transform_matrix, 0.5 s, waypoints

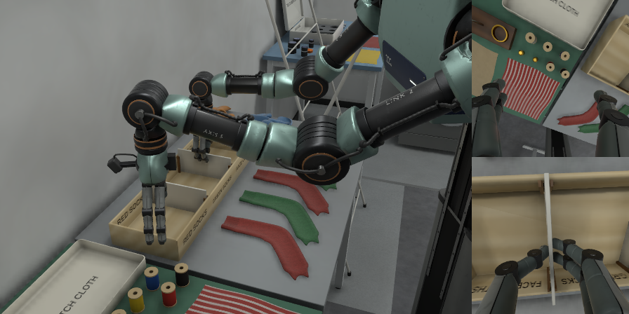R 541 -426 83, 3 6 -100, 39 92 6, 0, tips 0 -8 145, 12 8 146, -12 8 146. L 614 96 252, 0 0 -100, 0 -100 0, 126, tips 0 75 145, 12 -74 147, -12 -74 147. Base. Camera 487 840 800, -3 -87 -50, -100 4 -1
right matrix: -0.918 0.395 0.026 0.541 0.396 0.917 0.056 -0.426 -0.002 0.062 -0.998 0.083; gripper: 0.000; thumb: 0.000 -0.008 0.145; index: 0.012 0.008 0.146; middle: -0.012 0.008 0.146
left matrix: 1.000 0.000 -0.002 0.614 0.000 -1.000 0.002 0.096 -0.002 -0.002 -1.000 0.252; gripper: 0.126; thumb: 0.000 0.075 0.145; index: 0.012 -0.074 0.147; middle: -0.012 -0.074 0.147
base: 0.000 0.000 0.000

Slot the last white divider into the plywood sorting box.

right matrix: -0.918 0.395 0.027 0.541 0.396 0.917 0.055 -0.426 -0.003 0.062 -0.998 0.077; thumb: 0.000 -0.003 0.142; index: 0.012 0.003 0.144; middle: -0.012 0.003 0.144
left matrix: 1.000 0.000 -0.003 0.613 0.000 -1.000 0.001 0.097 -0.003 -0.001 -1.000 0.253
